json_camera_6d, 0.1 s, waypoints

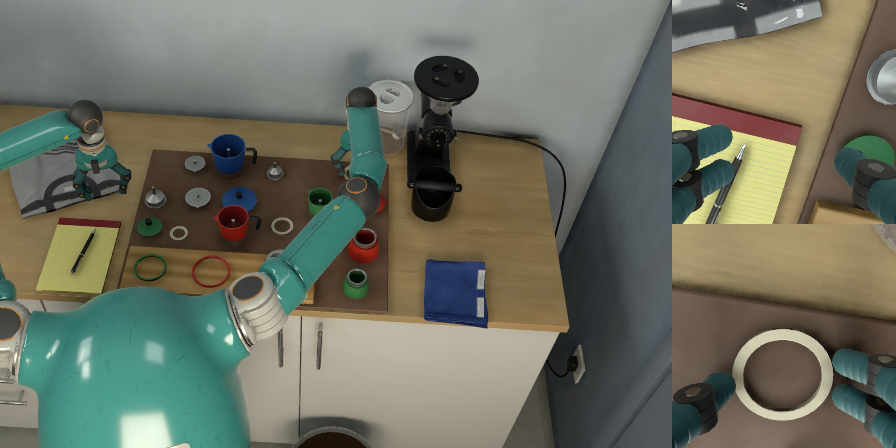R 52 -140 2072, -3 62 78, 99 -11 13, 57, tips 0 -38 145, 12 37 146, -12 37 146. L -540 -79 1885, -4 63 77, 99 -10 13, 60, tips 0 39 146, 12 -38 147, -12 -38 147. Base. Camera 1551, 4 -62 -78
{"right": {"position": [0.052, -0.140, 2.072], "rotation": [-0.164, -0.775, 0.610, 0.986, -0.110, 0.126], "gripper": 0.057, "thumb": [0.000, -0.038, 0.145], "index": [0.012, 0.037, 0.146], "middle": [-0.012, 0.037, 0.146]}, "left": {"position": [-0.540, -0.079, 1.885], "rotation": [-0.162, -0.769, 0.619, 0.986, -0.100, 0.134], "gripper": 0.060, "thumb": [0.000, 0.039, 0.146], "index": [0.012, -0.038, 0.147], "middle": [-0.012, -0.038, 0.147]}, "base": [0.000, 0.000, 0.000]}

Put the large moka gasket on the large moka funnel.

{"right": {"position": [0.052, -0.141, 2.072], "rotation": [-0.164, -0.776, 0.609, 0.986, -0.110, 0.126], "gripper": 0.048, "thumb": [0.000, -0.030, 0.145], "index": [0.012, 0.029, 0.146], "middle": [-0.012, 0.029, 0.146]}, "left": {"position": [-0.540, -0.079, 1.885], "rotation": [-0.162, -0.769, 0.619, 0.986, -0.100, 0.134], "gripper": 0.061, "thumb": [0.000, 0.039, 0.146], "index": [0.012, -0.038, 0.147], "middle": [-0.012, -0.038, 0.147]}, "base": [0.000, 0.000, 0.000]}
